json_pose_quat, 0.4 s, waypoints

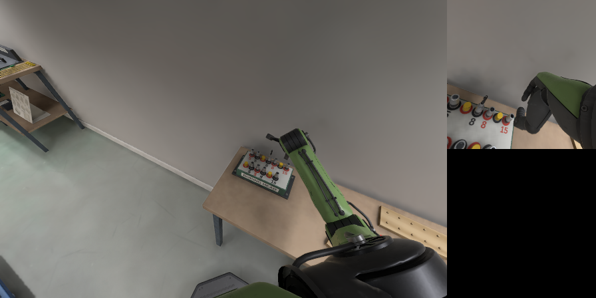R 500 -441 171, 5 -7 -100, 53 -85 8, 8, tips 18 31 106, 18 63 108, 7 44 74, -10 40 66. Base. Head -17 49. Camera 124 -24 755, 63 -19 -75, -30 -96 0
{"arm": {"position": [0.500, -0.441, 0.171], "rotation": [0.039, 0.961, 0.274, 0.013], "gripper": 0.008, "thumb": [0.018, 0.031, 0.106], "index": [0.018, 0.063, 0.108], "middle": [0.007, 0.044, 0.074], "ring": [-0.010, 0.040, 0.066]}, "base": [0.000, 0.000, 0.000], "head": [-0.300, 0.850]}

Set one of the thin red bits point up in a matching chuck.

{"arm": {"position": [0.501, -0.441, 0.172], "rotation": [0.038, 0.961, 0.275, 0.013], "ring": [-0.010, 0.040, 0.065]}, "base": [-0.002, 0.000, -0.012], "head": [-0.297, 0.850]}
